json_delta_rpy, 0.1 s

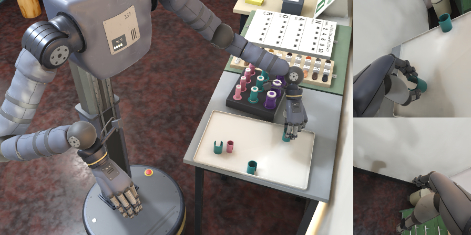R 405 -304 283, 0 0 -100, 100 0 0, 96, tips 15 -12 123, 21 106 124, 4 106 125, -13 107 122, -28 104 102. L 549 396 64, 0 0 -100, -71 70 0, 27, tips 15 -24 124, 24 -66 126, 6 -68 125, -10 -40 63, -21 -39 58. Base. Camera 946 -647 1234, -48 50 -72, 74 67 -3

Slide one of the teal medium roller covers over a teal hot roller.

{"left": {"position": {"x": -2.4, "y": 2.4, "z": 20.6}, "rotation": {"roll": 0.0, "pitch": 0.0, "yaw": 1.0}, "grip": 0.13, "index": {"index_x": -0.6, "index_y": 1.0, "index_z": 0.0}}}
